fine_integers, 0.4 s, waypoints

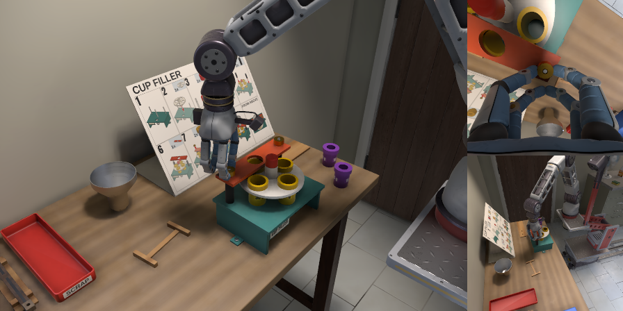R 739 335 162, 0 -1 -100, -44 90 -1, 19, tips 18 -17 146, 18 18 146, -18 6 142, -18 -6 142. Base. Camera 236 836 657, 57 -61 -55, -74 -68 -1
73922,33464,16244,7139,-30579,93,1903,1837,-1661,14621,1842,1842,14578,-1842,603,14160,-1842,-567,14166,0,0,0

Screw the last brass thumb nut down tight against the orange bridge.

73955,31913,16303,-6869,-30671,29,341,1836,54,13910,1842,-557,13611,-1842,-495,13697,-1842,533,13704,4,-1,-3
